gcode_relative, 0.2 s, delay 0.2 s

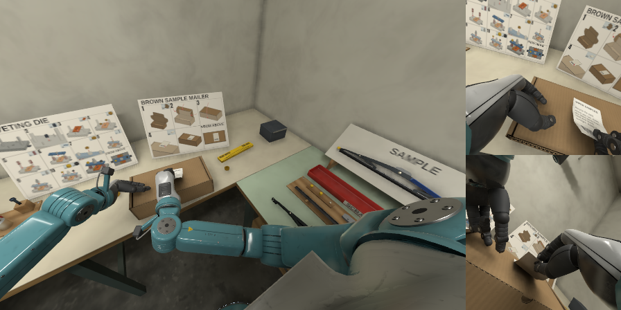R 564 -32 132, 73 -22 -64, 62 -18 76, 0, tips 15 39 124, 23 48 125, 4 49 125. L 603 60 104, 12 -76 -64, -86 -40 32, 17, tips 15 -24 124, 15 -70 126, 7 -43 74. Base. Head -31 42. Camera 139 -43 570, 64 -38 -67, -51 -86 0

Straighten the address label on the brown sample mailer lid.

T1 G91 G1 X3.6 Y-1.7 Z7.5
T2 G91 G1 X0.0 Y0.0 Z0.0 A0.0 B0.0 C0.0 S22.6
